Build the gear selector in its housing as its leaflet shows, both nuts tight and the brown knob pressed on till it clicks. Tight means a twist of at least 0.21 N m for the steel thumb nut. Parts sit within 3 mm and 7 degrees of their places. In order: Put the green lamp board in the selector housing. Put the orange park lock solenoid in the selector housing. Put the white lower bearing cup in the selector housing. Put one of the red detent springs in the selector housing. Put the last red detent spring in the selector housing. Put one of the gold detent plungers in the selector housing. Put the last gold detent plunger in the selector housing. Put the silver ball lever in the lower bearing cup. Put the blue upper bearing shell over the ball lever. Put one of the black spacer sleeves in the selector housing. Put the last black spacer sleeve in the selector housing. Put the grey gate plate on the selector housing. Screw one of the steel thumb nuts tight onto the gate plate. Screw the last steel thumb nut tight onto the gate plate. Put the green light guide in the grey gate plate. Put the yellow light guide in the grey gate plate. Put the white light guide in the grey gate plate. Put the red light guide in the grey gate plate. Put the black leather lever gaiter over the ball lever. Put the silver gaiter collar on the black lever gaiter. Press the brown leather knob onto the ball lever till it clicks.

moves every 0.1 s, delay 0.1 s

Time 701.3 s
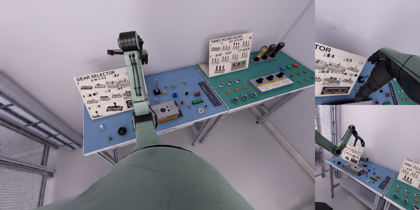C554 R471622402500600500511500599115t519487648i527625649m505626650r484626645e484632319

hold
Rm500498500
Ri497500500m500477498r500488501
Ri495500500m501448482r500451492
Ri493500499m502435455r502430465
Rm502453450r503440438
Rm502479464r504471444
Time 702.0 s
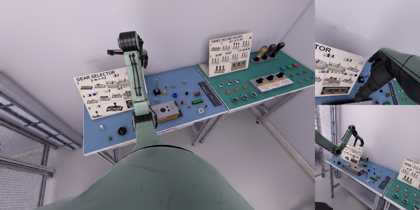C554 R471622402500600500511500599087t519487648i521622649m506563619r484563625e484632319

Rm501495485r501494469
Rm501498492
Ri500501500m500500494r500500498
R507502501500498500500t500503501i500497500
R518504504500495500500t500507501i500494500
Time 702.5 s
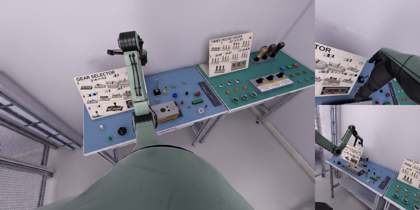C554 R471622402500600500510500599081t520487647i520621650m508552591r487548580e484632319

R532506505500493500500t500510501i500491500
R545508504500492500500t500511500i500490500
R552509503500491501500t500510500i500490500
R555509502500492501500t500510500i500489498
R555510501500493500500t500510500i500489492
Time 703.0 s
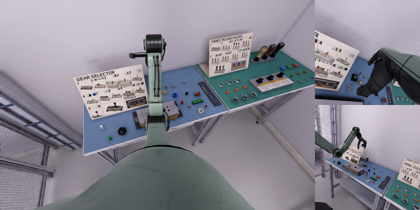C554 R490626404500600500497500600061t520501649i520607650m508553590r487548580e497634319

R554511500500494500500t500510496i501490487
R554511500500494500500t500511488i501491483
R554512499500494500500t501510484i502491488
R554514499500495500500t502508484i501496494
R554516499500495500500t502506490i501496498
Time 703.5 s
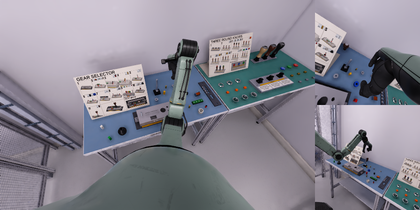C554 R523633405500600500484500599032t521519635i522588631m508553590r487548580e516635316

R553518499500495500500t501505496i500497500
R551520499501495500500t500504499
R549524498501496500500
R548527498500496499500
R545531498500496499500
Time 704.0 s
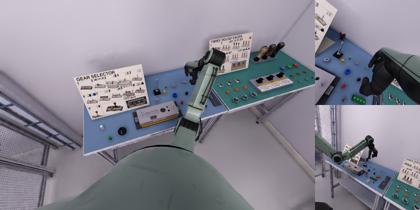C554 R551645404499600500474500597024t522526629i522585631m508553590r487548580e531634312

R541536498501497500500t500502499i500497499m500500499r500500499
R535542498501498500500t500501500i500499500m501500500r500500499
R530546498501498499500i500499500m500500499
R523549498t500501500i500501500m500500501r500500501
R517551499i500501500r500500501
